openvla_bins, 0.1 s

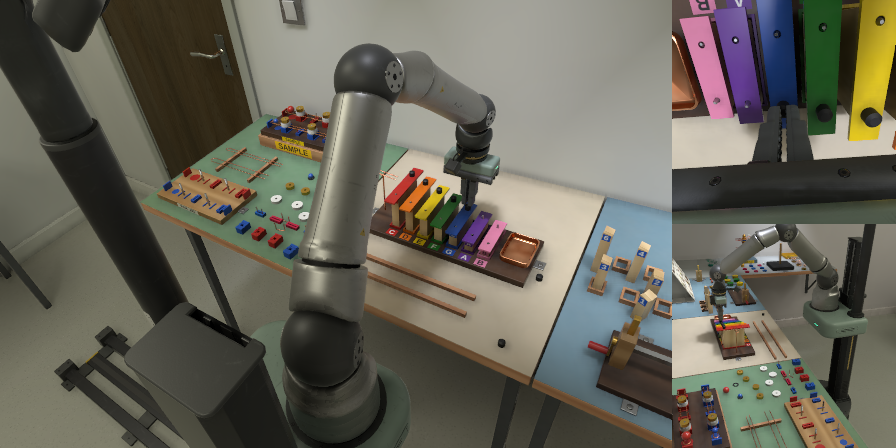R 311 -58 1097, 12 75 65, -82 -30 49, 4. Base. Camera 810, -12 -75 -65

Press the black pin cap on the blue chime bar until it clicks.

128 128 128 128 128 128 0 128 128 128
